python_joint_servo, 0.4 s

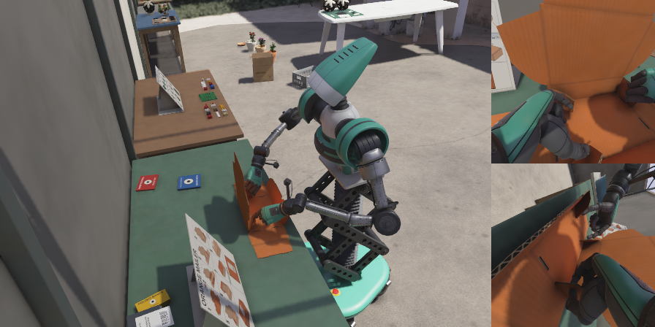R joints 19 56 -41 123 49 -38 -50, 442 -115 32, 60 -1 -80, 5 100 2, 0, tips 16 34 107, 20 48 106, 6 45 63, -10 43 56, -22 42 50. L joints -5 35 -17 127 37 -50 44, 404 76 46, 0 -64 -77, -100 2 -1, 50, tips 17 -2 124, 15 -91 125, 6 -43 74, -10 -40 66, -22 -39 59. Torso joints 252. Base. Camera 722 1332 1122, -16 -83 -53, -97 24 -8
right.servo_j([0.333, 0.979, -0.722, 2.143, 0.851, -0.657, -0.879])
right.gripper.move(0.000)
right.move_thumb(0.016, 0.034, 0.107)
right.move_index(0.020, 0.048, 0.106)
right.move_middle(0.006, 0.045, 0.063)
right.move_ring(-0.010, 0.043, 0.056)
right.move_little(-0.022, 0.042, 0.050)
left.servo_j([-0.087, 0.609, -0.300, 2.218, 0.647, -0.865, 0.765])
left.gripper.move(0.050)
left.move_thumb(0.017, -0.002, 0.124)
left.move_index(0.015, -0.091, 0.125)
left.move_middle(0.006, -0.043, 0.074)
left.move_ring(-0.010, -0.040, 0.066)
left.move_little(-0.022, -0.039, 0.059)
torso.move(0.252)
base.move(0.000, 0.000, 0.000)

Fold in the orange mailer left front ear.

right.servo_j([0.331, 0.972, -0.734, 2.124, 0.854, -0.651, -0.891])
right.move_thumb(0.020, 0.050, 0.095)
right.move_index(0.024, 0.030, 0.091)
left.servo_j([-0.093, 0.707, -0.221, 2.174, 0.816, -0.816, 0.692])
left.gripper.move(0.052)
left.move_thumb(0.016, -0.001, 0.124)
left.move_index(0.015, -0.092, 0.125)
left.move_middle(0.006, -0.044, 0.074)
left.move_little(-0.021, -0.039, 0.059)
